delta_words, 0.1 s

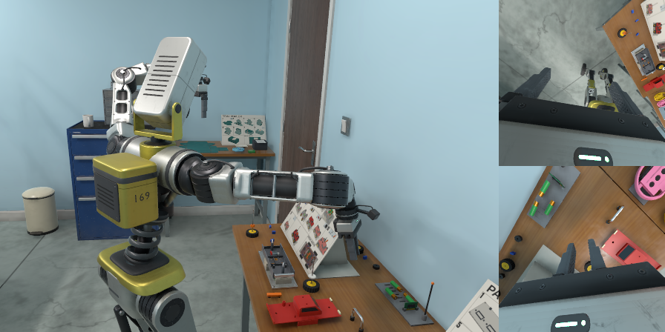R 348 551 993, 24 96 -13, -47 0 -88, 25. L -223 202 1504, 0 100 0, 73 0 -69, 110. Base. Camera 721, 1 27 96, 100 -4 0

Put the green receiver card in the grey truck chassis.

R right 42 up 3 near 30 tipnear 1 ccw 8 tipright 2 close 2 L right 0 B500500500
